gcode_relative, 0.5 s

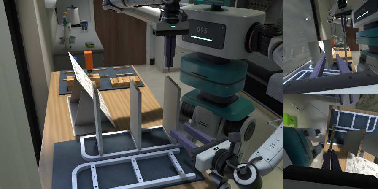R 279 -50 330, 0 0 -100, 88 -47 0, 4. L 456 169 198, -17 -99 0, -99 17 1, 45. Base. Camera 1042 621 675, -61 -67 -43, -74 68 0

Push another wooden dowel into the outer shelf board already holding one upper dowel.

T1 G91 G1 X1.0 Y1.4 Z-21.5 A0.0 B0.0 C0.0 S0.3
